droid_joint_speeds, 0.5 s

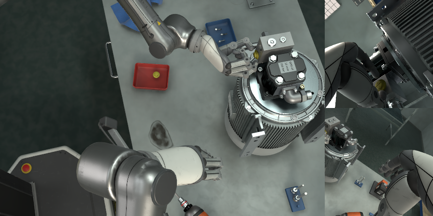R joints 87 68 -48 112 -101 96 -119, 556 -181 675, 0 0 -100, 100 0 0, 104, tips 9 -10 133, 25 112 135, 7 113 135, -11 113 131. L joints 79 47 -104 91 122 40 -117, 838 124 432, 100 -4 1, 4 100 0, 16, tips 16 -28 123, 17 -73 124, 7 -47 80, -11 -43 71. Torso joints 881. Camera 519 -333 1492, 4 33 -94, 97 -22 -4

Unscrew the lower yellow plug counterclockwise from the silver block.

[-0.01, 0.00, 0.00, 0.01, -0.01, -0.01, 0.01, 0.00, 0.000, 0.000, 0.000, 0.000, 0.000, 0.000, 0.000, 0.000, 0.000, 0.000, 0.000, 0.000, -0.02, -0.02, -0.01, -0.02, -0.04, 0.07, 0.09, 0.94, 0.003, -0.015, 0.000, 0.002, 0.014, 0.000, 0.000, 0.000, 0.000, 0.000, 0.000, 0.000, 0.006]
